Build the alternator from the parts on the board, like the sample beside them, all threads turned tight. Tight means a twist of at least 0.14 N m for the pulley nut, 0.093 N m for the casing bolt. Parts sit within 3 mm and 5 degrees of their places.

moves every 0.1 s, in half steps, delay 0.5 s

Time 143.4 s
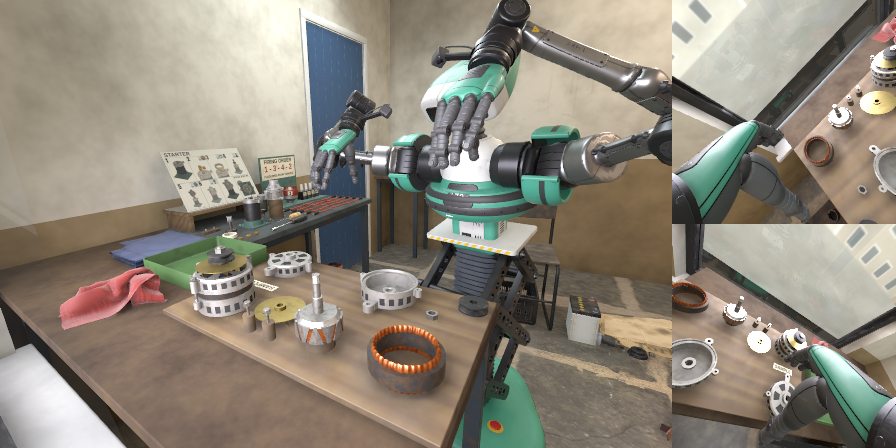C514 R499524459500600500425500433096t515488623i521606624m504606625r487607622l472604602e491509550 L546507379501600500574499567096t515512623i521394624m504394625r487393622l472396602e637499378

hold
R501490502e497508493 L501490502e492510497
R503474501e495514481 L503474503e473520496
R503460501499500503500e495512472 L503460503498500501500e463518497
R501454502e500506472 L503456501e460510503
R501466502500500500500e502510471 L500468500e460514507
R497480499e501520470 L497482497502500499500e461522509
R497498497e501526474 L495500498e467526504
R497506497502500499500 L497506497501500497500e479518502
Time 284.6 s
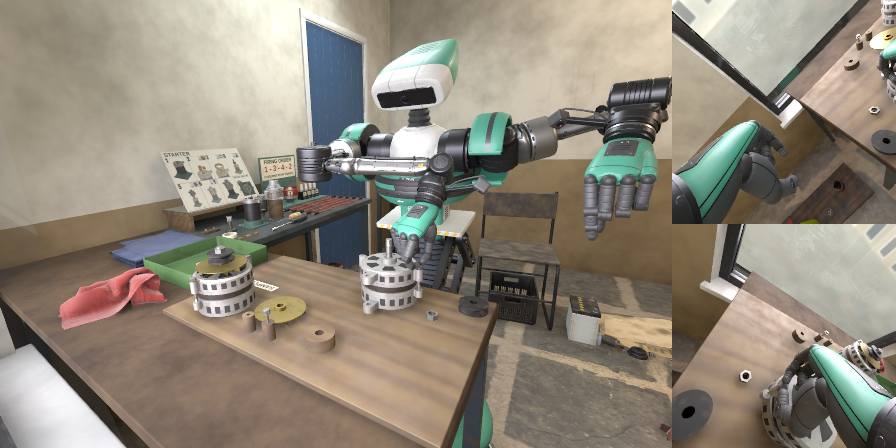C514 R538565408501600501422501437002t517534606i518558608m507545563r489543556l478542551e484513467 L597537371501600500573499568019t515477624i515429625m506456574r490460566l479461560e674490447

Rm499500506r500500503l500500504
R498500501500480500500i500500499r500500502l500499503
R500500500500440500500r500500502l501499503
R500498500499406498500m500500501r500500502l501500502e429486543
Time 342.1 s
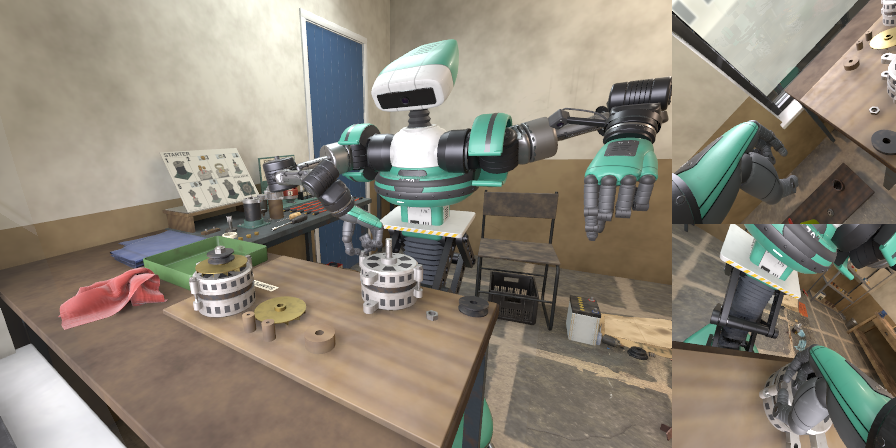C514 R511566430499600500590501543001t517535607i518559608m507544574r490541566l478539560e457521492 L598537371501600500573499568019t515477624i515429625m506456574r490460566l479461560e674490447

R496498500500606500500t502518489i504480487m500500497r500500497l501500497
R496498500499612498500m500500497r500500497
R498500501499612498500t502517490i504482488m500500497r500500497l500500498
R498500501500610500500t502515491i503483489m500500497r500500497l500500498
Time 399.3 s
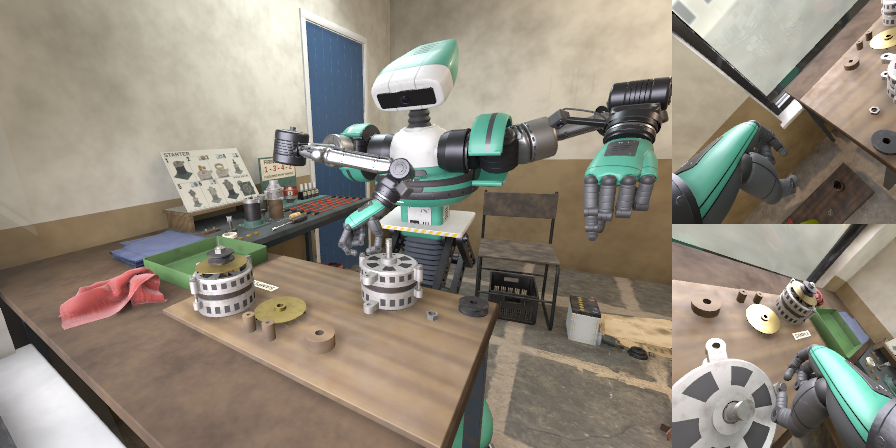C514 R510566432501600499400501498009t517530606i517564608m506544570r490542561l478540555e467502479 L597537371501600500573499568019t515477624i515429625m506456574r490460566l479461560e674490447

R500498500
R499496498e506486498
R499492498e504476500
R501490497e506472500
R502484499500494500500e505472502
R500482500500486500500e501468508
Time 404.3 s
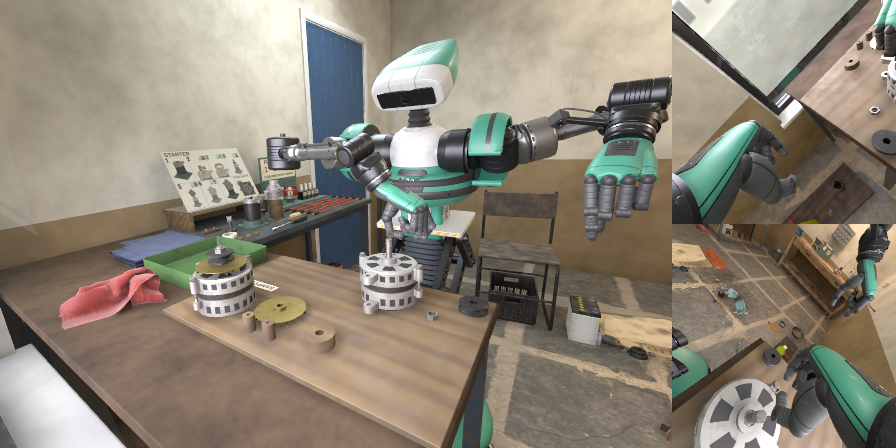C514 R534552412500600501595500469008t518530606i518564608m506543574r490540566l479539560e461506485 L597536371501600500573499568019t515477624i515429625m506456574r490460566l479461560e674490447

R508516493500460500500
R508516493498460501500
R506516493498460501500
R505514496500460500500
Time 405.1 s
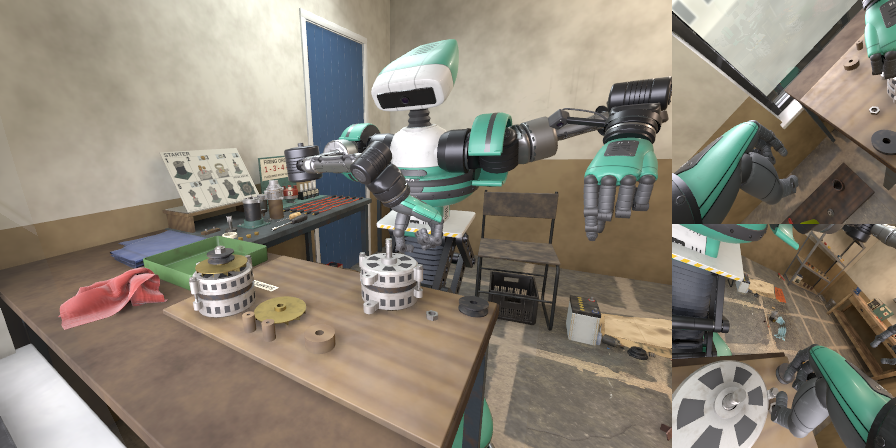C514 R538558408500600500596500526008t518530606i518564608m506543574r490540566l479539560e476513472 L597537371501600500573499568019t515477624i515429625m506456574r490460566l479461560e674490447

R500502500500482500500
hold
hold
hold
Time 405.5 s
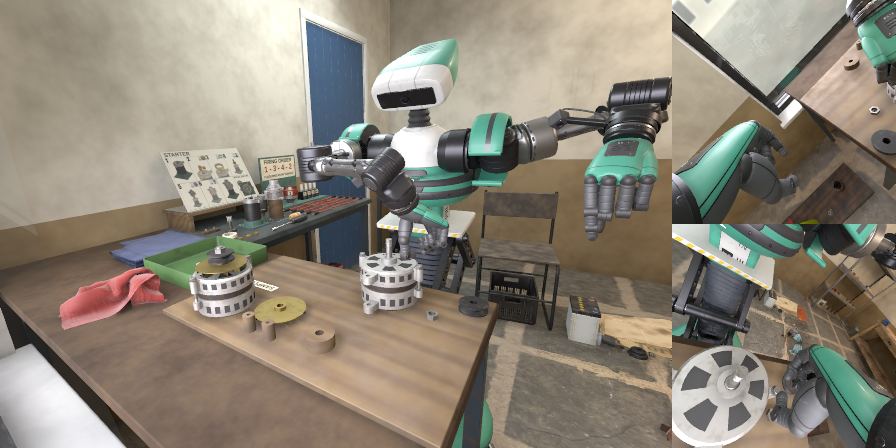C514 R539560408500600500585500553008t518530606i518564608m506543574r490540566l479539560e485513467 L597537371501600500573499568019t515477624i515429625m506456574r490460566l479461560e674490447

hold
hold
hold
hold
hold
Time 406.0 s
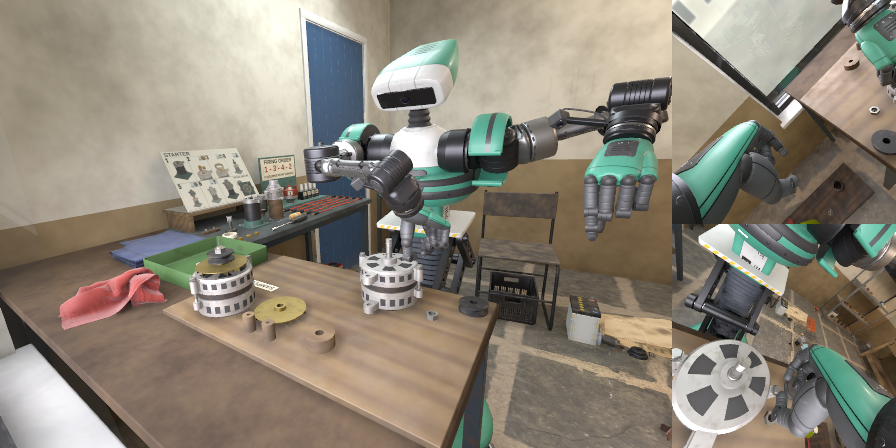C514 R539561407500600500579500562008t518530606i518564608m506543574r490540566l479539560e489513465 L597537371501600500573499568019t515477624i515429625m506456574r490460566l479461560e674490447

hold
R503508501498498501500
R504516500499498503500
R504522499
R502522499
R500516500
R500510500
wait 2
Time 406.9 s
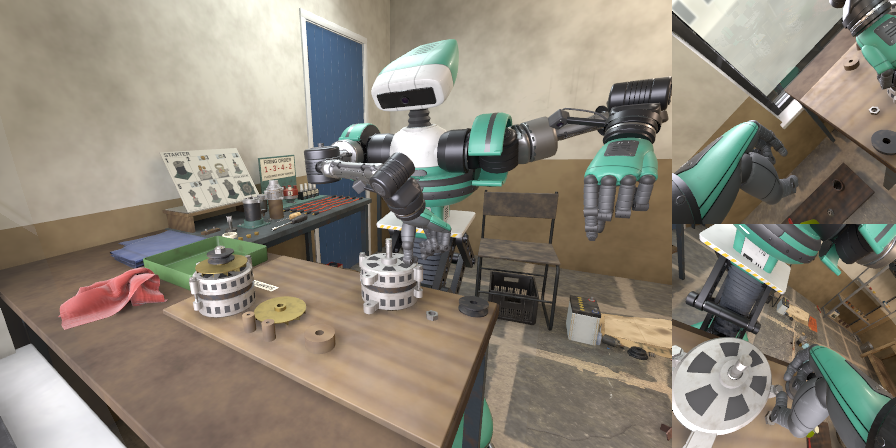C514 R539563407499600500578501562008t518530606i518564608m506543574r490540566l479539560e490514465 L597537371501600500573499568019t515477624i515429625m506456574r490460566l479461560e674490447

hold
hold
hold
hold
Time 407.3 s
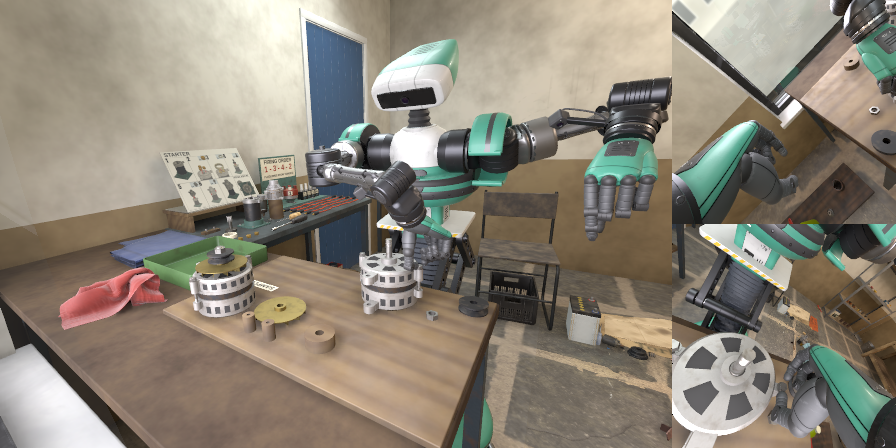C514 R539566407499600500578501562008t518530606i518564608m506543574r490540566l479539560e490515465 L597537371501600500573499568019t515477624i515429625m506456574r490460566l479461560e674490447

R499498503
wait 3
R502500499t500505500i501495500
R501502497499500498500
R501502497i501495500
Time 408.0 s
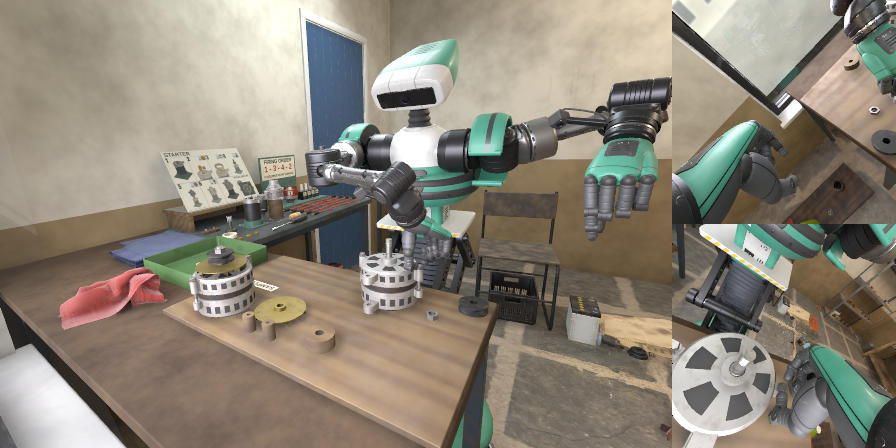C514 R539566407499600500578501562008t518530606i518564608m506543574r490540566l479539560e490515465 L597537371501600500573499568019t515477624i515429625m506456574r490460566l479461560e674490447

Rt500497500i500495500
Rt500497500i499500500
Rt500505497i501494496m500500499r500500499l500500499
Rt502515492i503487491m500500497r500500497l500500497
Rt502519489i504483488l501500497
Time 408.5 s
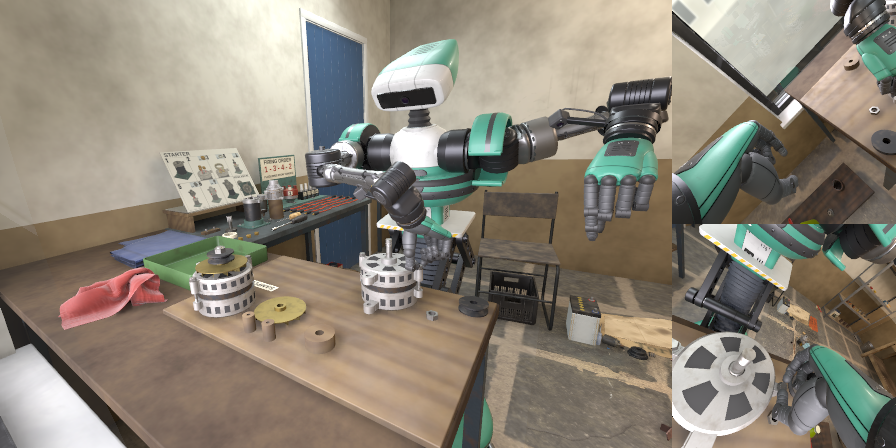C514 R539566407500600499578501562002t518534607i519559608m506543574r490540566l479539560e490516465 L597537371501600500573499568019t515477624i515429625m506456574r490460566l479461560e674490447

Rm500500497r500500497
Rt502519489i504481488m500500497r500500497l501501498
Rm500500497r500500497l500500498
Ri504481487m500500497r500500497l500500498
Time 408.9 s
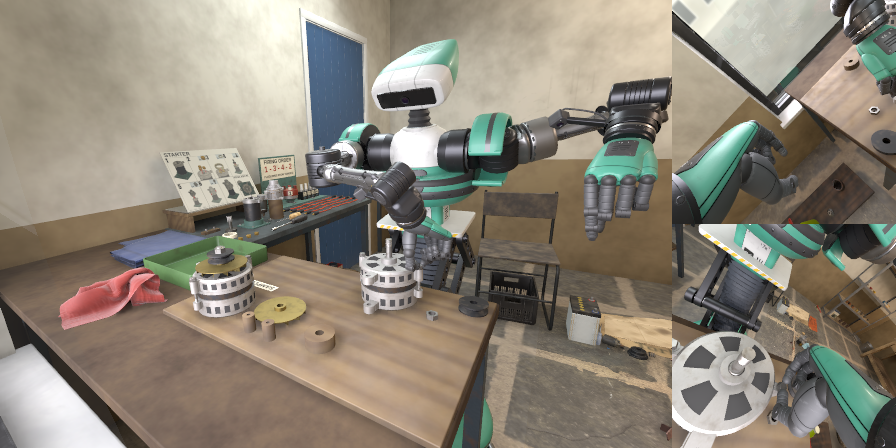C514 R540566407500600499578501562001t518534606i518557607m506543573r490540565l479539559e490516465 L598537371501600500573499568019t515477624i515429625m506456574r490460566l479461560e674490447

Ri504481486m500500497r500500497l500500498
hold
Rm500500497r500501498l500501498
hold
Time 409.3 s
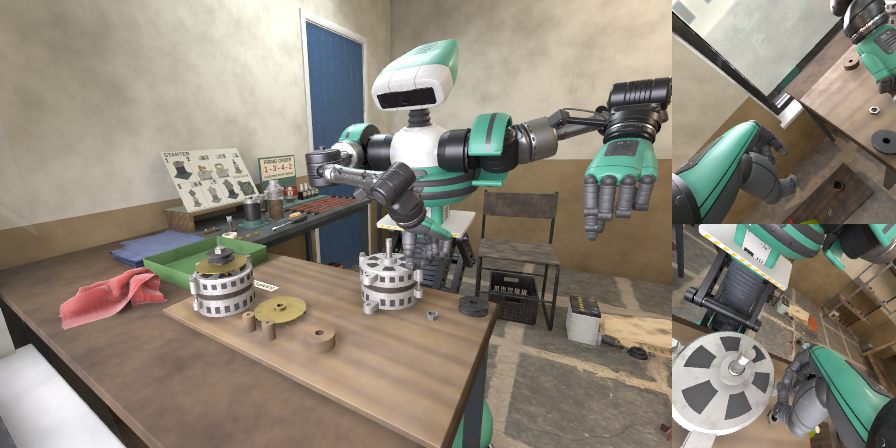C514 R540566407500600499578501562000t518535606i519558608m507544569r490540561l479540556e490516465 L598537371501600500573499568019t515477624i515429625m506456574r490460566l479461560e674490447

hold
Rm500501498r499501499l500501499
hold
hold
Rr500501499
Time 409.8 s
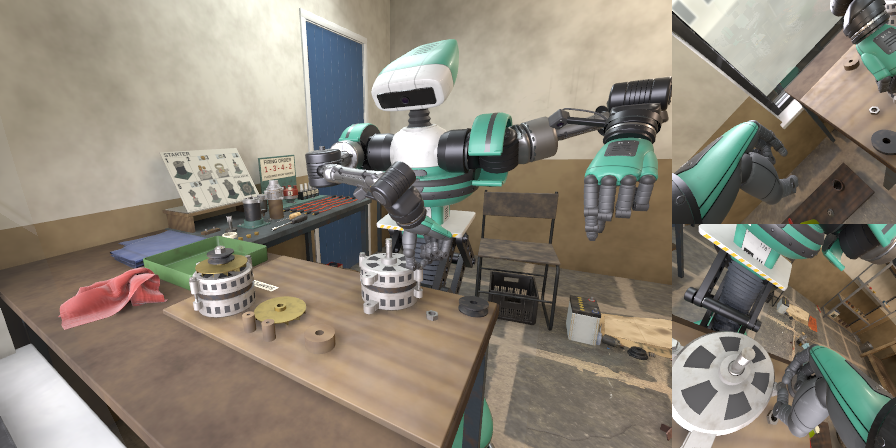C514 R540566407500600499578501562000t518535606i519557608m507544565r491540558l479540553e490516465 L598537371501600500573499568019t515477624i515429625m506456574r490460566l479461560e674490447

R500500500500504500500
R500500500500520500500
R500500500500536500500e460498518
R500500500500546500500
R500500500500494500500
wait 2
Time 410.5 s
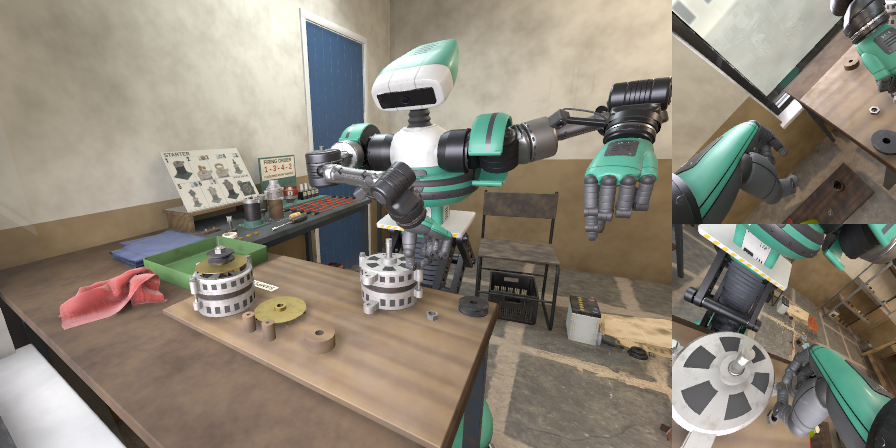C514 R540566407500600499579501561001t518535606i519557608m507545562r490542556l478542551e490516465 L598537371501600500573499568019t515477624i515429625m506456574r490460566l479461560e674490447

hold
hold
R500500500500512500500
R500500500500526500500
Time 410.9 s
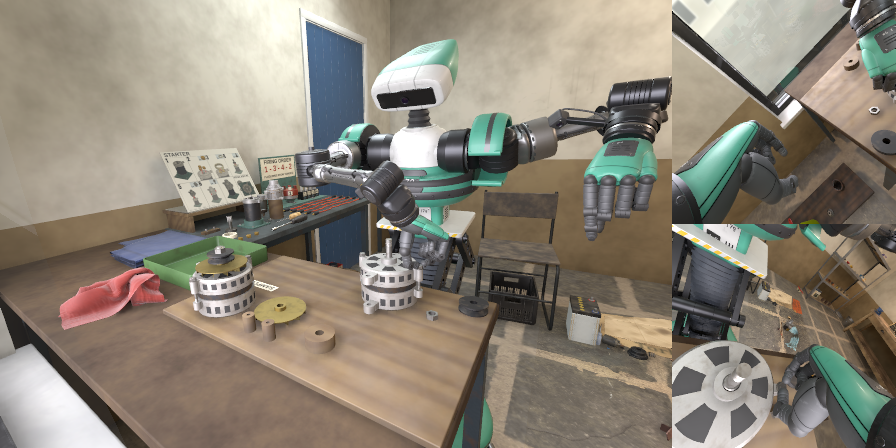C514 R539566407500600499588501547001t518535606i519557608m507545562r490542556l478542551e485516467 L597536371501600500573499568019t515477624i515429625m506456574r490460566l479461560e674490447

R500500500500532500500
R500498500500532500500
R501498502500532500500
R501498502500532500500
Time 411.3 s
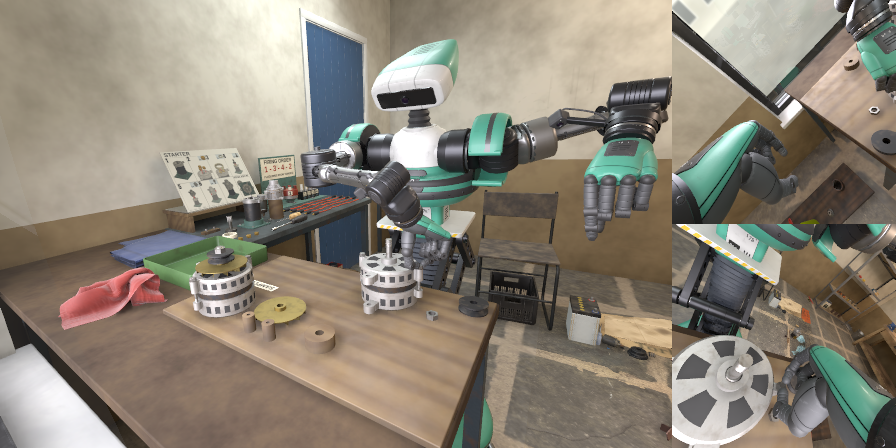C514 R539566407500600499584501554001t518535606i519557608m507545562r490542556l478542551e487516466 L597537371501600500573499568019t515477624i515429625m506456574r490460566l479461560e674490447

R501498502499532498500
R503498501499532498500e472492517
R503498501500532500500
R503498501500530500500
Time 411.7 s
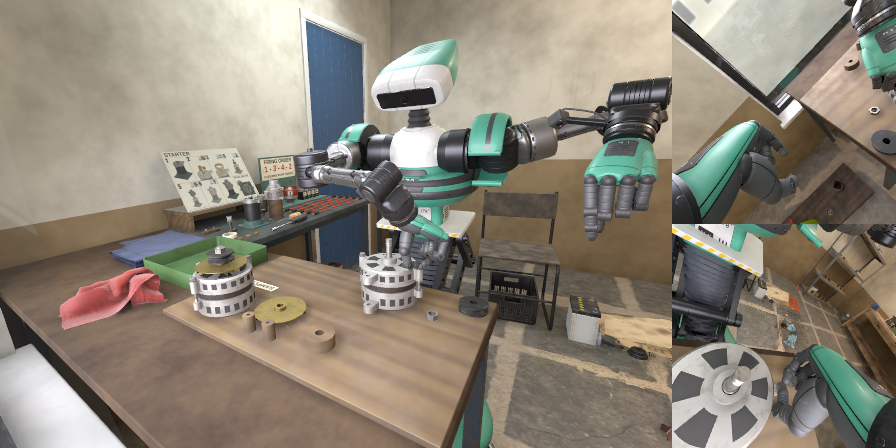C514 R539566407499600499593501536001t518535606i519557608m507545562r490542556l478542551e481516469 L597537371501600500573499568019t515477624i515429625m506456574r490460566l479461560e674490447

R503498501502520499500
hold
hold
hold
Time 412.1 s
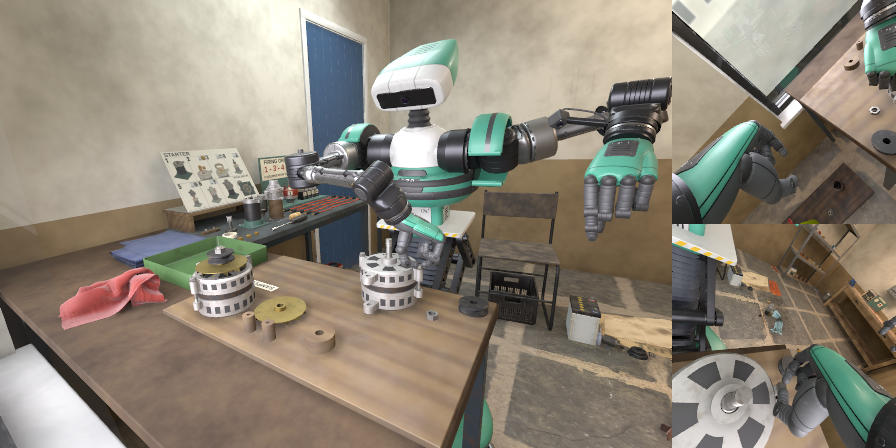C514 R539566407500600499599501513001t518535606i519557608m507545562r490542556l478542551e475516473 L597537371501600500573499568019t515477624i515429625m506456574r490460566l479461560e674490447

hold
R503498501498518501500
R503498501500536500500
R503498503500544500500
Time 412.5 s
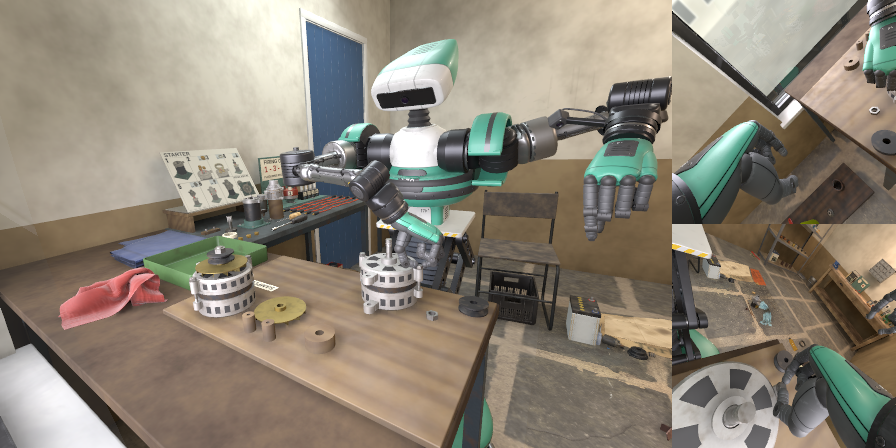C514 R539566406500600500600500499001t518535606i519557608m507545562r490542556l478542551e472515475 L597537371501600500573499568019t515477624i515429625m506456574r490460566l479461560e674490447

R503498503500546500500e474474521
R503498503500546500500
R505498502500546500500
R505498502500544500500
R505500502502544499500
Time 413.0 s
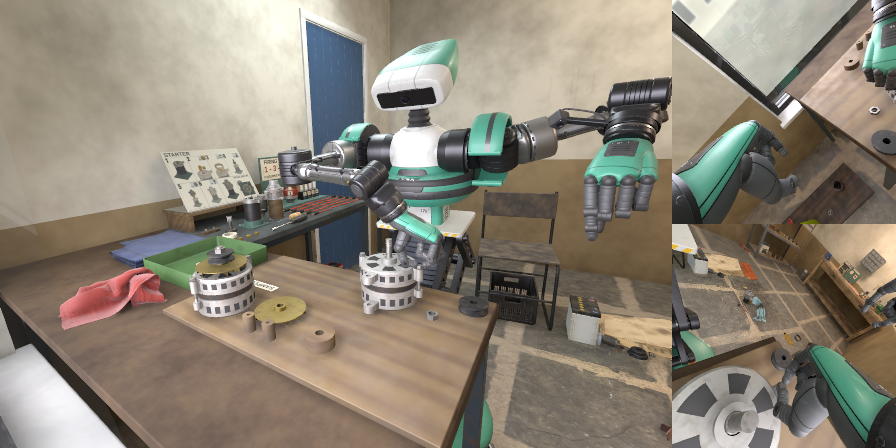C514 R539566406499600500599501486001t518535606i519557608m507545562r490542556l478542551e470515477 L597537371501600500573499568019t515477624i515429625m506456574r490460566l479461560e674490447

R505500502502546499500e497454508
R506500504501546502500
R506500504501546502500
R506500504501546502500
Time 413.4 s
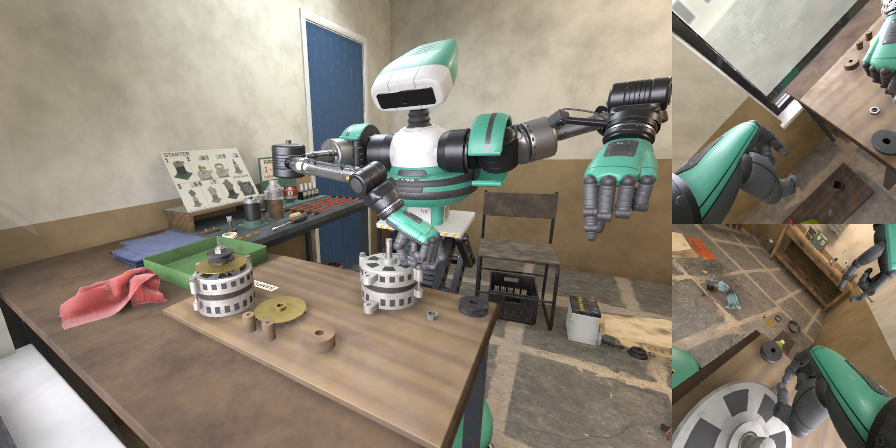C514 R538566406499600500589501455001t517535606i519557608m507545562r490542556l478542551e465510481 L597537371501600500573499568019t515477624i515429625m506456574r490460566l479461560e674490447

R508500503500546500500
R508500503500546500500
R508500503503546501500
R508500503503544501500e520484486
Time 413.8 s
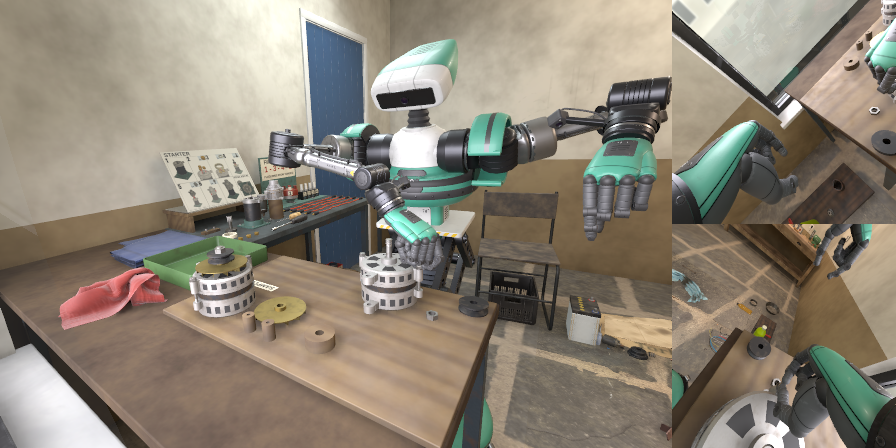C514 R538566406500600500570500429001t517535606i519557608m507545562r490542556l478542551e464502483 L597537371501600500573499568019t515477624i515429625m506456574r490460566l479461560e674490447

R507500502501544502500
R507502502501546502500
R507502502501546502500
R507502502501546502500e530490478
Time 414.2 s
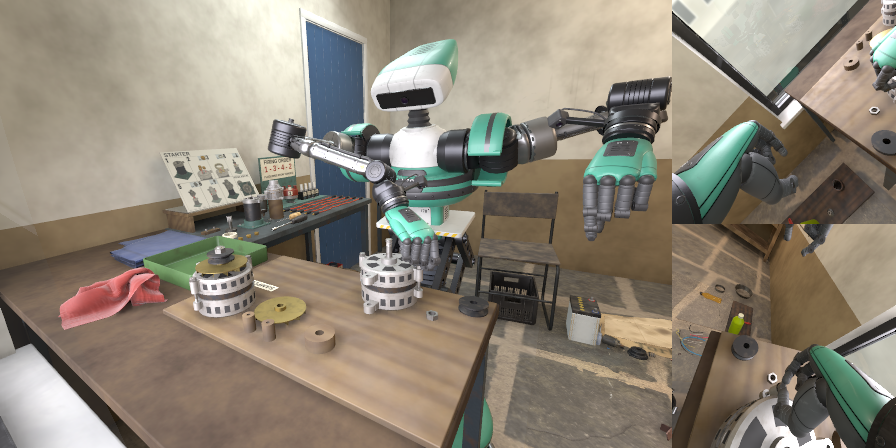C514 R538566406500600500544500410001t517535606i519557608m507545562r490542556l478542551e465495483 L597537371501600500573499568019t515477624i515429625m506456574r490460566l479461560e674490447

R509502501501546502500
R509502501501546502500
R508502499501546502500
R508502499503546501500
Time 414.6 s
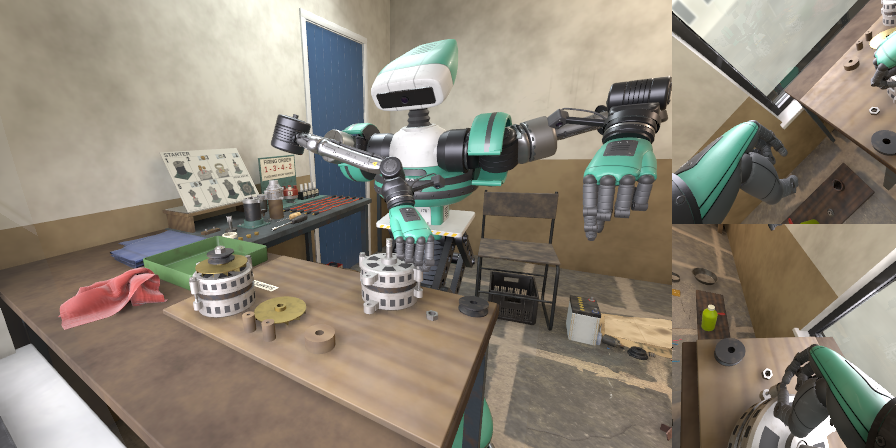C514 R538566406500600500513500401001t517535606i519557608m507545562r490542556l478542551e469493480 L597536371501600500573499568019t515477624i515429625m506456574r490460566l479461560e674490447

R508502499503546501500e541500473
R507502497501546502500t504519488r500501500e540498476
R507502497501546502500e541512473
R507502495501546502500e529532476
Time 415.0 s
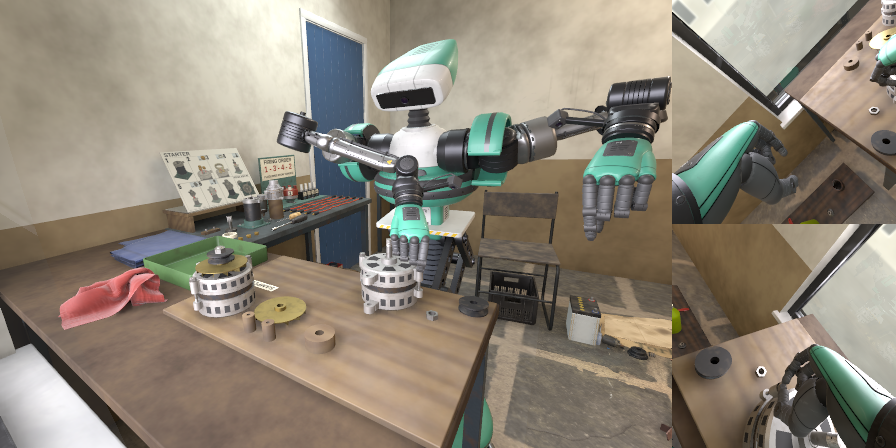C514 R538566407500600500480500402001t517535606i519557608m507545562r490542556l478542551e474492476 L597536371501600500573499568019t515477624i515429625m506456574r490460566l479461560e674490447

R507502495501546502500e527554475
R507502495501542502500e524558478
R506502493503528501500e519542484
hold
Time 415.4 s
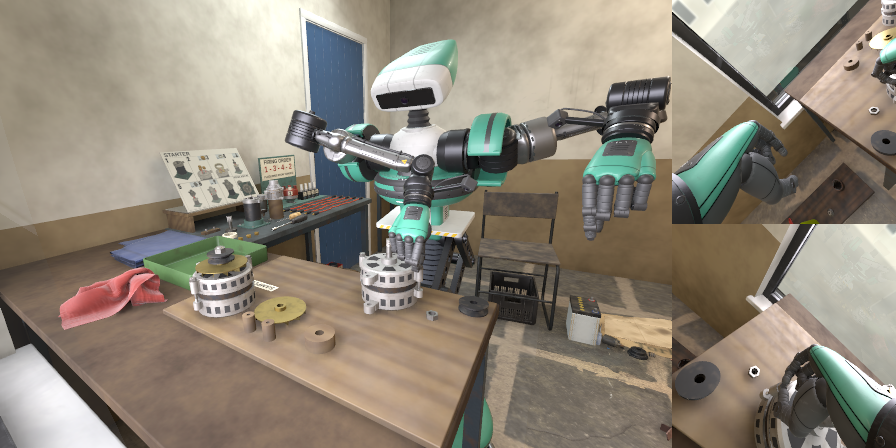C514 R538566407501600500450501414001t517535606i519557608m507545562r490542556l478542551e480492472 L597536371501600500573499568019t515477624i515429625m506456574r490460566l479461560e674490447

hold
R506500493500500500500
hold
R501500497
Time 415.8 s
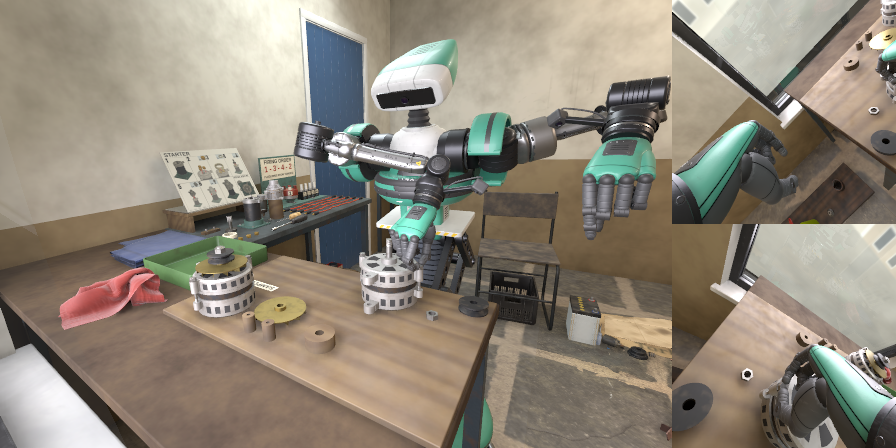C514 R538566408500600500425500434001t517535606i519557608m507545562r490543556l478542551e485500468 L597536371501600500573499568019t515477624i515429625m506456574r490460566l479461560e674490447

hold
hold
hold
R500500500
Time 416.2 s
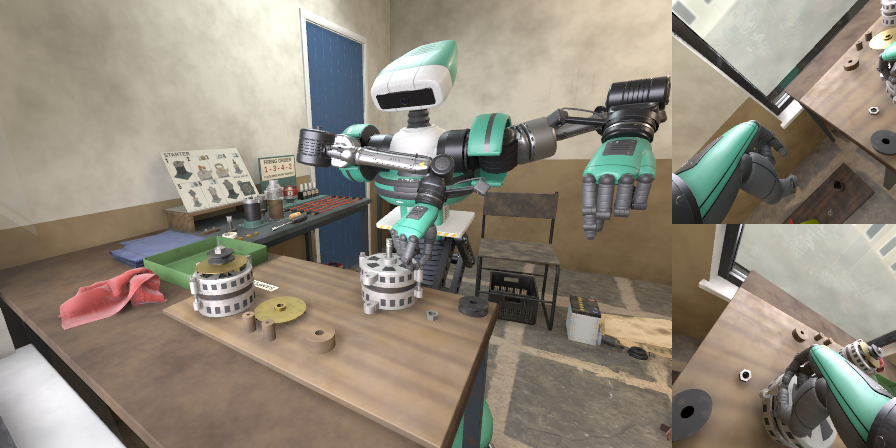C514 R538566408501600501422501438001t517535606i519557608m507545562r490543556l478542551e486503467 L597536371501600500573499568019t515477624i515429625m506456574r490460566l479461560e674490447

hold
hold
hold
hold
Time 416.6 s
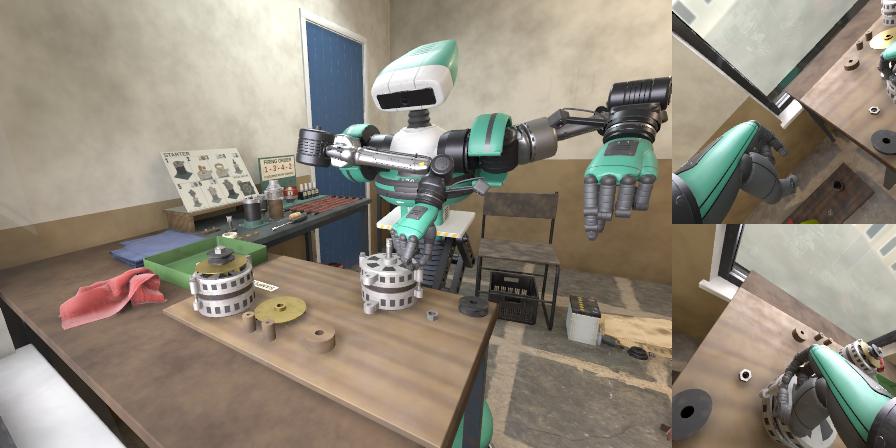C514 R538566408501600501422501438001t517535606i519557608m507545562r490543556l478542551e485503467 L597536371501600500573499568019t515477624i515429625m506456574r490460566l479461560e674490447

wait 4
Rt502511495i502488493
Rt500501500i500499500
R500500500t500499500i500501500
R500500500t499498500i499502500
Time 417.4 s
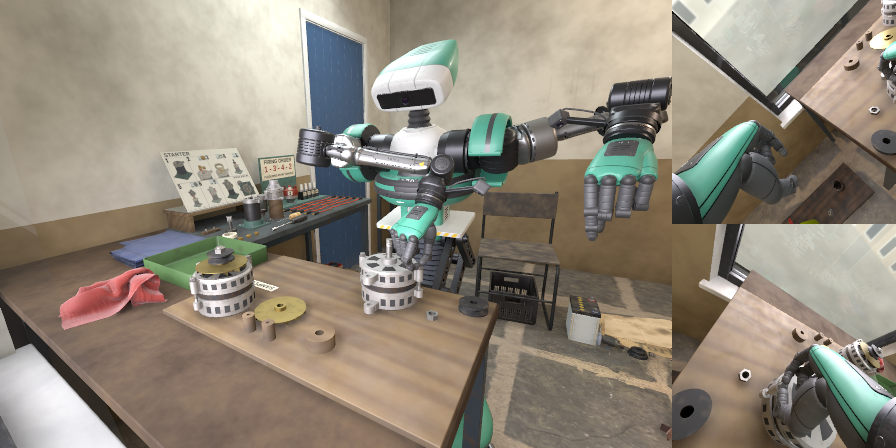C514 R538566408500600501422501437001t518535607i519557608m507545562r490543556l478542551e485503467 L597537371501600500573499568019t515477624i515429625m506456574r490460566l479461560e674490447

Rt500497500i500503500
Rt500497501i500503500
Rt500497500i499504500m500499502r500499502l500499501
Rt500499500m500499506
Rr500498506l501498505
Rm500500506r500499504l501499504
Rm500500506
Ri500500499r500500502l500500502
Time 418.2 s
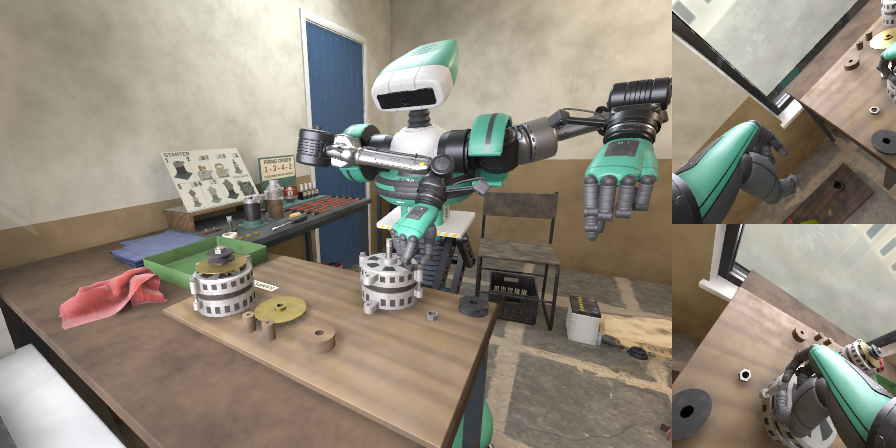C514 R538566408500600501422501437006t518531607i519561608m507545563r490543556l478542551e485503467 L597537371501600500573499568019t515477624i515429625m506456574r490460566l479461560e674490447

hold
Rm500500501r500500502l500500502
R502500499500480500500r500500502l500500502e487510505
R504500494500440500500r500500502e455518522
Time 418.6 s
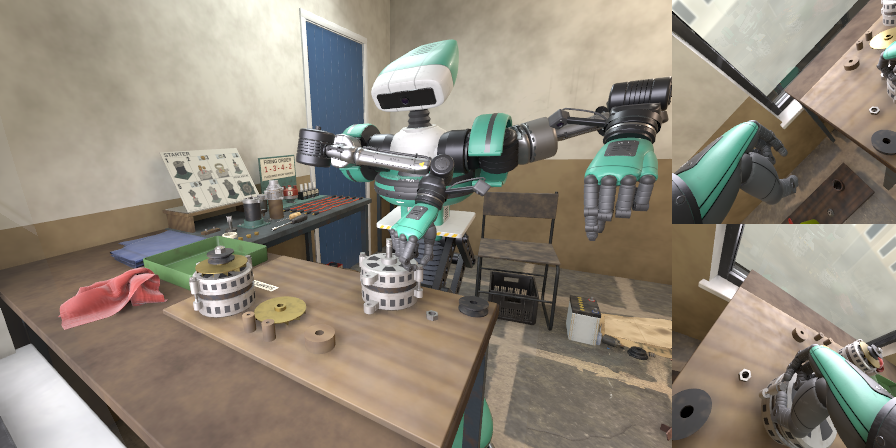C514 R538566408500600501422501438008t518530607i518563608m507543570r490541562l479540556e485503467 L597537371501600500573499568019t515477624i515429625m506456574r490460566l479461560e674490447

R506500493499406498500
R502498495497392499500r500499501
R502498499497388499500e427498554
R503498501497388499500
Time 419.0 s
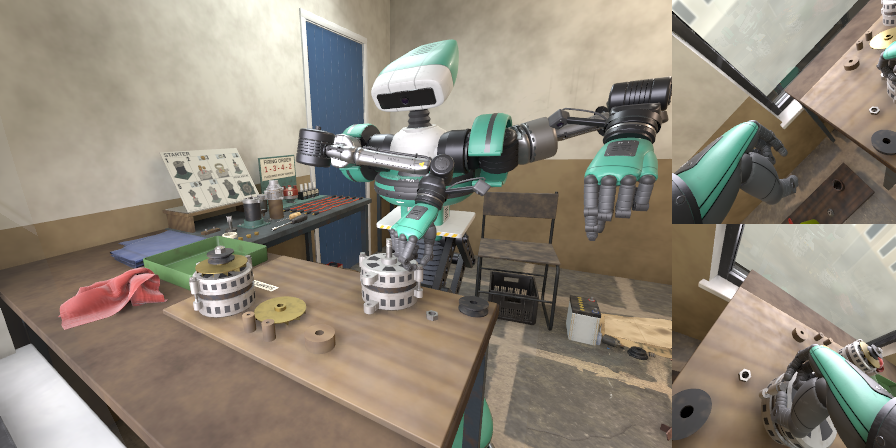C514 R538566408500600501423501437008t518530607i518563608m507543573r490541564l478539558e485503467 L597537371501600500573499568019t515477624i515429625m506456574r490460566l479461560e674490447

R502498499497392497500
R501498497499402496500
R501498497499408496500
R501496497497412499500
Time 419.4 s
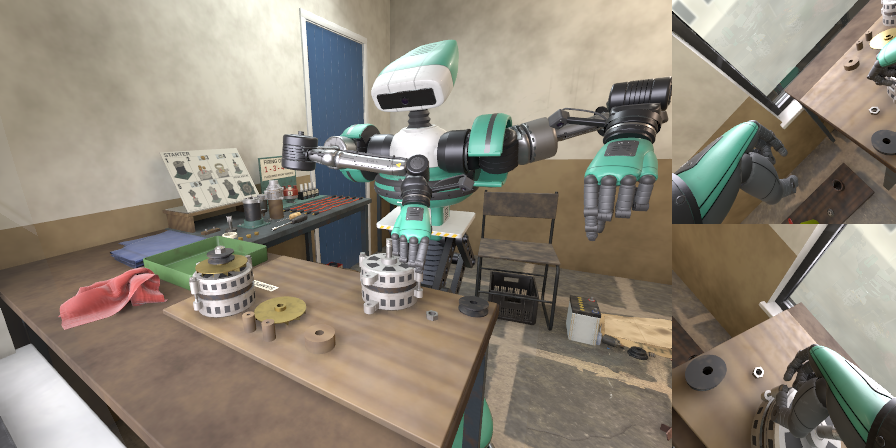C514 R538566406499600501476501403008t518530607i518563608m507543574r490540566l478539559e474505473 L597537371501600500573499568019t515477624i515429625m506456574r490460566l479461560e674490447

R499498498497412499500
R501498497499408498500
R501500497499402498500e537544468
R501500497497396499500
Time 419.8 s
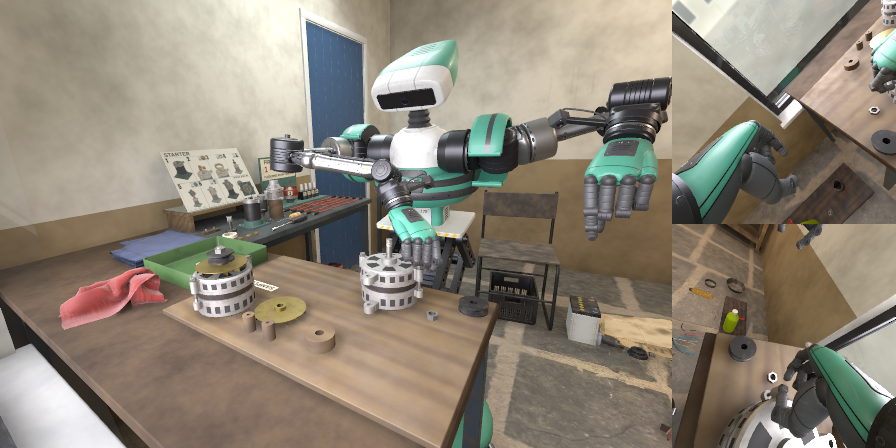C514 R539566406499600501547502412008t518530607i518563608m507543574r490540566l478539559e464507482 L597537371501600500573499568019t515477624i515429625m506456574r490460566l479461560e674490447

R502500499498392501500
R503500501498390501500e588504440
R503500501498388501500e601484439
R501500502498404501500
